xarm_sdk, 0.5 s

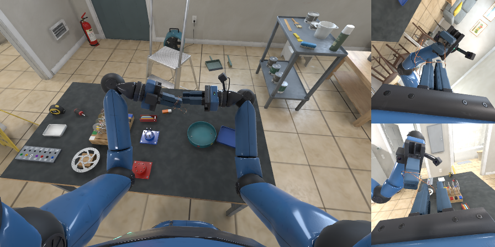R 562 18 1186, 3 100 -4, 100 -3 0, 18. L 519 45 1203, 0 -94 -35, 43 -31 85, 7. Base. Camera 104 2 1642, 59 2 -81, 4 -100 0
right.set_servo_cartesian([562.3, 17.9, 1186.0, -175.3, -87.7, 83.5])
right.set_gripper_position(160)
left.set_servo_cartesian([519.0, 45.5, 1203.4, 112.2, 23.6, 9.5])
left.set_gripper_position(64)
base.move(0.0, 0.0, 0.0)

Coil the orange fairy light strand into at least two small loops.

right.set_servo_cartesian([566.2, -22.6, 1187.1, -175.5, -87.8, 83.8])
left.set_servo_cartesian([519.2, 45.6, 1203.3, 112.2, 23.6, 9.5])
left.set_gripper_position(77)
base.move(0.1, 0.1, 0.0)
